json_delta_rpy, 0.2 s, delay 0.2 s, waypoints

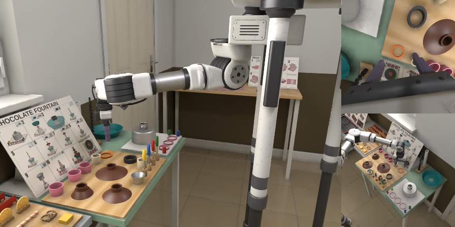R 757 -88 111, -1 -1 -100, -52 85 0, 74. Base. Camera 176 947 562, 26 -92 -29, -96 -27 0

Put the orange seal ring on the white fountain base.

{"arm": {"position": {"x": 12.6, "y": 0.4, "z": -30.0}, "rotation": {"roll": 0.4, "pitch": -0.4, "yaw": 3.0}}, "base": {"forward": 0.2, "left": 0.0, "turn_left": 0.0}}
